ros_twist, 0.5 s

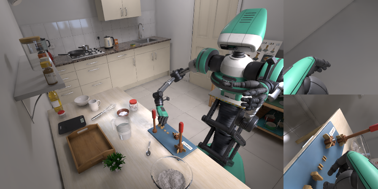R 457 -262 61, 34 -4 -94, 9 100 -1, 6, tips 15 32 125, 15 62 125, 7 43 74, -10 40 66, -21 39 59. L 571 233 583, 81 -58 11, -57 -81 -14, 96, tips 15 12 123, 21 -106 124, 4 -106 125, -13 -107 122, -28 -104 102. Base. Camera 1086 430 855, -49 -72 -49, -79 60 -8

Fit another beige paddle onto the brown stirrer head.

right_twist: {linear: {x: 0.000, y: 0.000, z: -0.015}, angular: {x: 0.00, y: 0.02, z: 0.02}}
right_gripper: {position: 0.006}
right_thumb: {thumb_x: 0.000, thumb_y: 0.000, thumb_z: 0.000}
right_index: {index_x: 0.000, index_y: 0.000, index_z: 0.000}
right_middle: {middle_x: 0.000, middle_y: 0.000, middle_z: 0.000}
right_ring: {ring_x: 0.000, ring_y: 0.000, ring_z: 0.000}
right_little: {little_x: 0.000, little_y: 0.000, little_z: 0.000}
left_twist: {linear: {x: 0.000, y: 0.000, z: 0.000}, angular: {x: 0.00, y: 0.00, z: 0.00}}
left_gripper: {position: 0.096}
left_thumb: {thumb_x: 0.000, thumb_y: 0.000, thumb_z: 0.000}
left_index: {index_x: 0.000, index_y: 0.000, index_z: 0.000}
left_middle: {middle_x: 0.000, middle_y: 0.000, middle_z: 0.000}
left_ring: {ring_x: 0.000, ring_y: 0.000, ring_z: 0.000}
left_little: {little_x: 0.000, little_y: 0.000, little_z: 0.000}
cmd_vel: {linear: {x: 0.000, y: 0.000}, angular: {z: 0.000}}
